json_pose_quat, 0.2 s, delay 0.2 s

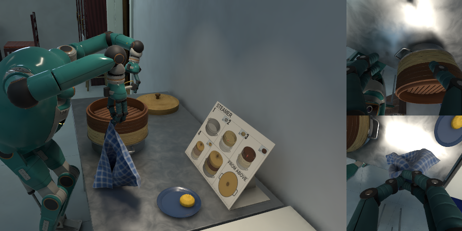R 491 -363 302, -1 2 -100, 72 -69 -2, 0, tips 0 -9 144, 12 3 146, -12 1 146. L 413 214 217, -18 -33 -93, 88 -47 -1, 92, tips 0 55 146, 12 -54 147, -12 -54 147. Base. Camera 723 -1291 764, -3 91 -42, 100 5 6
{"right": {"position": [0.491, -0.363, 0.302], "rotation": [0.011, -0.920, -0.393, 0.003], "gripper": 0.000, "thumb": [0.000, -0.009, 0.144], "index": [0.012, 0.003, 0.146], "middle": [-0.012, 0.001, 0.146]}, "left": {"position": [0.413, 0.214, 0.217], "rotation": [0.096, 0.841, 0.506, -0.165], "gripper": 0.092, "thumb": [0.000, 0.055, 0.146], "index": [0.012, -0.054, 0.147], "middle": [-0.012, -0.054, 0.147]}, "base": [0.000, 0.000, 0.000]}

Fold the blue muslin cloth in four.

{"right": {"position": [0.405, -0.361, 0.358], "rotation": [0.009, -0.965, -0.261, 0.003], "thumb": [0.000, 0.016, 0.130], "index": [0.012, -0.017, 0.135], "middle": [-0.012, -0.017, 0.135]}, "left": {"gripper": 0.093, "thumb": [0.000, 0.056, 0.146], "middle": [-0.012, -0.055, 0.147]}}
